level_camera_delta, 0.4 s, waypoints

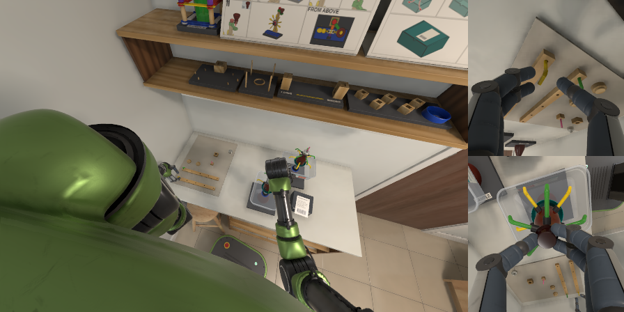R 192 725 338, 1 100 0, -48 0 -88, 14, tips 0 -17 144, 12 15 146, -12 15 146. L -384 954 473, 30 94 14, -20 -8 98, 28, tips 0 23 146, 12 -22 147, -12 -22 147. Base. Camera 1019, 0 83 55, 100 0 0

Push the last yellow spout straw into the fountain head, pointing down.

R500501500500500500486t500521490i500483493m500483493 L501509501500500500501t500500500i500500500m500500500 B500500500
